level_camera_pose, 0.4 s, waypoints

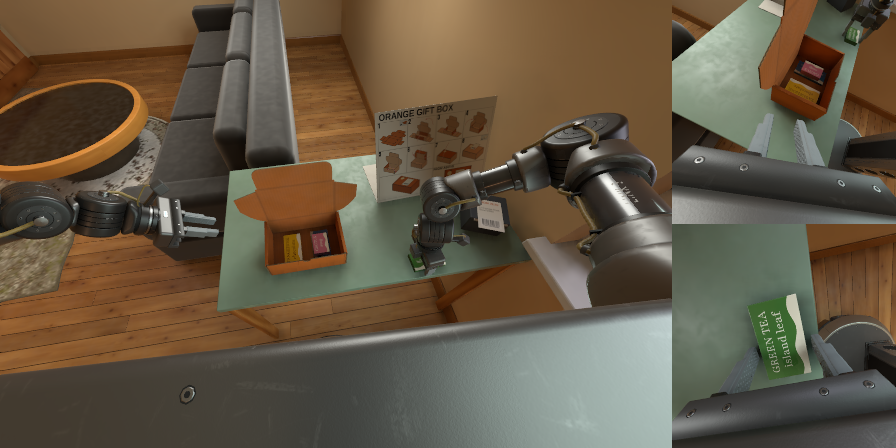R 270 695 302, 17 98 3, 21 0 -98, 74. L -322 531 323, 64 71 29, 42 -1 -91, 30. Base. Head -6 58. Camera 710, 0 85 53, 100 0 0
R568674325517598503521500402074 L420633331564571529542499409030 B500500500 E500500

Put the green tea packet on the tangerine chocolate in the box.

R568673325517598504521500402067
